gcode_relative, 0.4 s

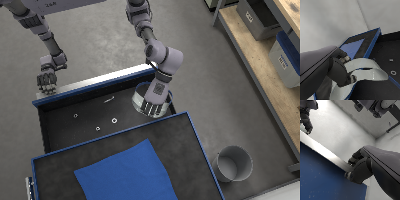R 122 -219 99, 98 1 -21, 21 1 98, 17, tips 15 32 124, 22 63 125, 5 64 125, -12 63 121, -31 60 109. L 377 164 229, 13 -24 -96, -75 61 -25, 34, tips 15 -21 125, 23 -71 125, 5 -71 125, -13 -68 122, -32 -66 109. Base. Camera 755 48 1188, -38 13 -91, 30 95 1

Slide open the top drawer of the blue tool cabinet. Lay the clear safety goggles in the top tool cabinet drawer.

T1 G91 G1 X-1.4 Y-0.1 Z-0.3 A0.0 B0.0 C0.0 S1.9
T2 G91 G1 X-42.8 Y-9.0 Z-14.0 A0.0 B-0.2 C-3.7 S19.8
